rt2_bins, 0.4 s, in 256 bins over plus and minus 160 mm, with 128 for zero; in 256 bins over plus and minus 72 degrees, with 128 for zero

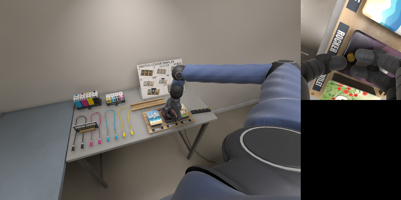R 539 -491 920, 0 0 -100, 99 13 0, 9, tips 0 -18 158, 15 16 158, -15 10 158. Base. Head -32 43. Camera 125 -53 1644, 62 -38 -69, -53 -85 0

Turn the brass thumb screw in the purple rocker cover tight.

0 132 130 128 128 127 201 234 128 128 129 128 129 129 128 132 130 128 128 128 128 128
